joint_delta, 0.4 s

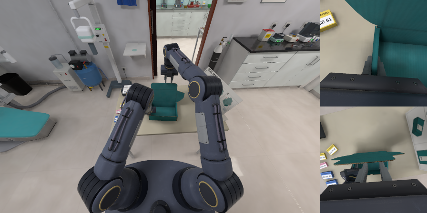R joints -21 60 -6 36 -17 83 21, 663 -61 308, 14 -1 -99, -5 -100 0, 30. L joints -31 73 -33 90 -36 -4 55, 609 85 23, 53 -2 -85, -4 -100 0, 9. Torso joints 584. Base. Head 0 52. Camera 50 0 791, 62 0 -78, 0 -100 0

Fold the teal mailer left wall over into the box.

R504524501456501517492500 L480525471504521468512491 B500500500 E500500
